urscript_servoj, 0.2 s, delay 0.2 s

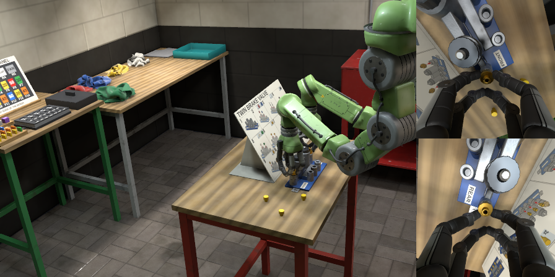R joints -2 -6 19 105 107 161 88, 426 -193 63, 0 -1 -100, 93 37 0, 14, tips 18 -14 144, 18 15 145, -18 6 146, -18 -3 146. L joints -27 -9 39 83 121 146 117, 424 18 64, 0 0 -100, -86 51 0, 16, tips 20 18 145, 18 -15 145, -18 -5 145, -18 4 145. Torso joints 803. Base. Camera -118 1402 882, 49 -77 -41, -86 -50 -9
servoj([-0.0315, -0.1056, 0.3363, 1.8245, 1.8728, 2.8177, 1.5337]) # right
rq_move(227) # right
set_thumb([0.018, -0.014, 0.144]) # right
set_index([0.018, 0.015, 0.145]) # right
set_middle([-0.018, 0.006, 0.146]) # right
set_ring([-0.018, -0.003, 0.146]) # right
servoj([-0.4751, -0.1587, 0.6754, 1.4402, 2.1138, 2.5558, 2.0484]) # left
rq_move(222) # left
set_thumb([0.020, 0.018, 0.145]) # left
set_index([0.018, -0.015, 0.145]) # left
set_middle([-0.018, -0.005, 0.145]) # left
set_ring([-0.018, 0.004, 0.145]) # left
set_torso([0.803])
set_base([0.000, 0.000, 0.0000])

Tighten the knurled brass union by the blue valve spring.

servoj([-0.0462, -0.1008, 0.3195, 1.8415, 1.8169, 2.8834, 1.7044]) # right
rq_move(254) # right
set_thumb([0.017, -0.010, 0.143]) # right
set_index([0.018, 0.009, 0.142]) # right
set_middle([-0.018, -0.001, 0.143]) # right
set_ring([-0.018, 0.004, 0.142]) # right
servoj([-0.4626, -0.1655, 0.7001, 1.4136, 2.1412, 2.5219, 1.8418]) # left
rq_move(255) # left
set_thumb([0.019, 0.013, 0.143]) # left
set_index([0.018, -0.008, 0.143]) # left
set_middle([-0.018, 0.001, 0.142]) # left
set_ring([-0.018, -0.003, 0.143]) # left
